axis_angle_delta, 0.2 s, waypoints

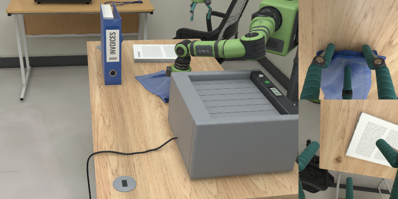R 474 54 225, 0 0 -100, 0 100 0, 102. L 279 536 27, 8 -1 -100, 2 100 -1, 56. Camera -484 1851 839, 50 -72 -48, -81 -58 4

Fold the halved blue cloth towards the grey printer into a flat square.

right position: 0.0 0.0 0.0; gripper: 10.2
left position: -0.5 0.2 1.6; gripper: 7.1
